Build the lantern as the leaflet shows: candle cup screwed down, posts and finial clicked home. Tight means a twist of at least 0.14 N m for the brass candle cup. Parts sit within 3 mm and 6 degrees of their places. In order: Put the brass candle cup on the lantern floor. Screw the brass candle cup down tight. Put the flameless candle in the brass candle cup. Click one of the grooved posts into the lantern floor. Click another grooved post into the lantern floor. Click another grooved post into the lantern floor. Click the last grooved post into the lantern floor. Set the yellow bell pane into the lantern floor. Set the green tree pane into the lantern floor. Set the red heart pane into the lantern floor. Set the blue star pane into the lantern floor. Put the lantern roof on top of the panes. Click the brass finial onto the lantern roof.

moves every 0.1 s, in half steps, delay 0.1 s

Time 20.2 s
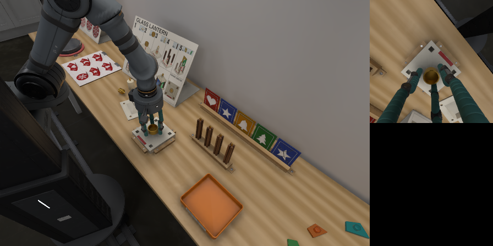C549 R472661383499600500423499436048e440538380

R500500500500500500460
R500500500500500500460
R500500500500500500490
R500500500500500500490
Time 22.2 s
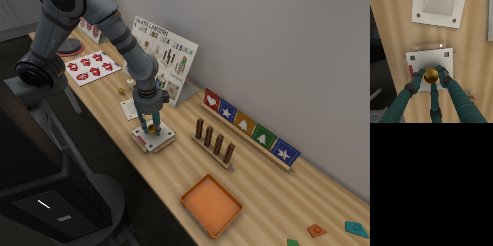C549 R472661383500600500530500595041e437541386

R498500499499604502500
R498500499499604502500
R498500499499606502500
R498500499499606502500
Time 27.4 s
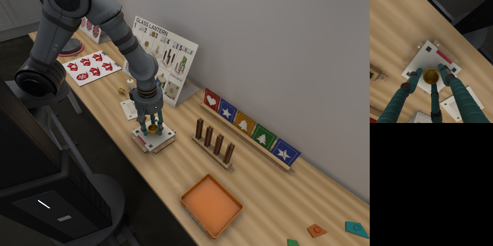C549 R472661383500600500417500445050e440539381

R500500500500500500460
R500500500500500500460
R500500500500500500490
R500500500500500500490
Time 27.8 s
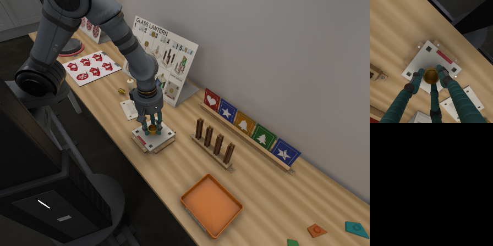C549 R472661383500600500417500445041e440539381

R500500500500500500490
R500500500500508500500
R500500500500544500500
R500500500500584500500
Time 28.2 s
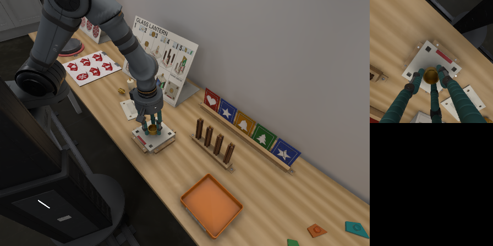C549 R472661383500600500413500451041e440539381

R500500500498600499500
R500500500497602501500
R500500500499604502500
R500500500497604501500
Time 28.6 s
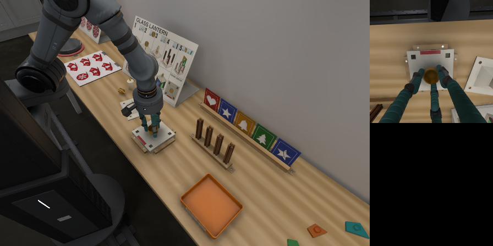C549 R472661383500600500403500524041e439539383

R500500500497602501500
R500500500499602502500
R500500500499604502500
R500500500499604502500
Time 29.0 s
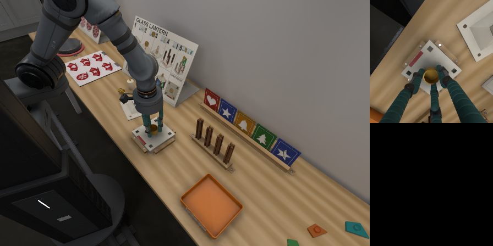C549 R472661383500600500449500586041e438540384

R500500500499604502500
R500500500499604502500
R500500500499602502500
R500500500499602502500e499502502
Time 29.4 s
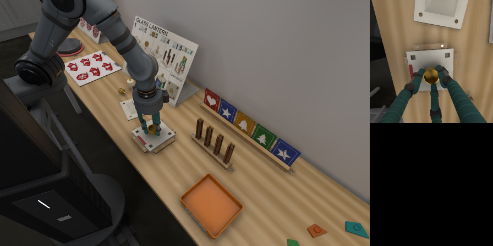C549 R472661383500600500526500596041e436541386

R500500500499604502500
R500500500499604502500
R500500500499604502500
R500502500499602502500
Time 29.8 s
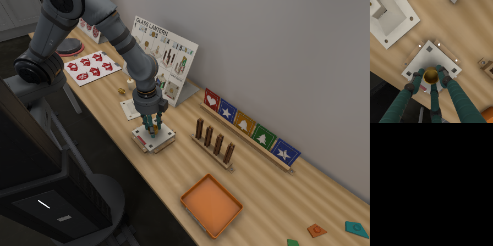C549 R472661383500600500587500549041e436542387

R500502500499602502500
R500502500499604502500
R500502500499604502500
R500502500499604502500
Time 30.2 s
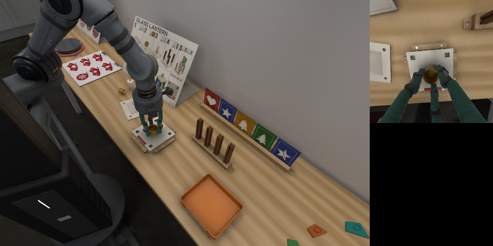C549 R472661383501600500596499472041e434543388

R500502500499604502500
R500502500499602502500
R500502500501602503500
R500502500501596503500
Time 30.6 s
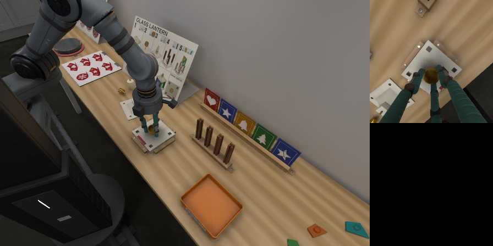C549 R472661383501600500548499412041e433545390

R500502500499560502500
hold
hold
R500502500501500503500
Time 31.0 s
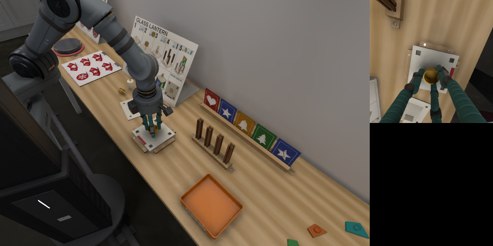C549 R472661383500600500513500401040e432546390

hold
hold
R500502500501500503511
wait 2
R500500500
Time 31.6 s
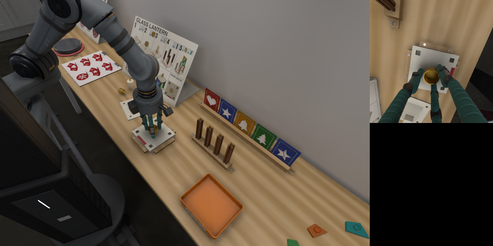C549 R472662383500600500512500401048e432546390

R500498500500492500500
R500500500500456500500
R499500502500416500500e508490496
R500500500501400498500
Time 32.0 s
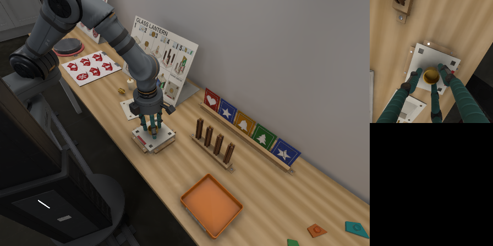C549 R472662383499600500535500406052e433546390

R501500498502398501500
R500500500502396501500
R500500500500396500500
R500500500500398500500
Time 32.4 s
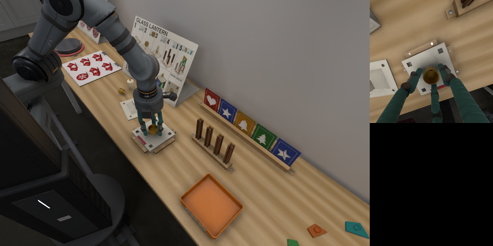C549 R472662383500600500591500460052e434544389

R500500500502398501500
R500500500502398501500
R498500499502398501500
R500500500502396501500
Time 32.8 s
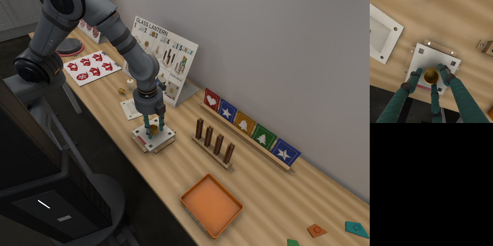C549 R472662383499600500593501536052e435543388

R500500500502396501500
R500500500502398501500
R500500500501398498500
R500500500501398498500
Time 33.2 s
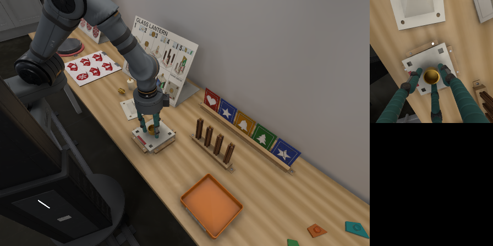C549 R472662383499600500539500592052e436542387

R500500500502396501500
R500500500501396503500e511492487
R500500500500398500500
R501500498500398500500
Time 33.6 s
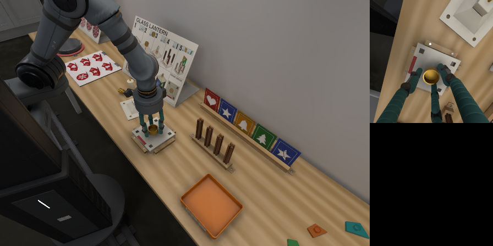C549 R472662383500600500462500592052e438541385

R500500500502398501500
R500500500502398501500
R500500500502398501500
R500500500500398500500
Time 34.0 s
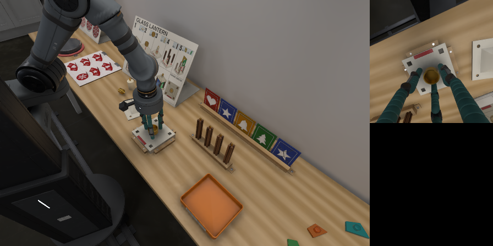C549 R472662383500600500407500538052e439540383

R500500500500396500500
R500500500502396501500
R500500500502404501500
R500500500500442500500
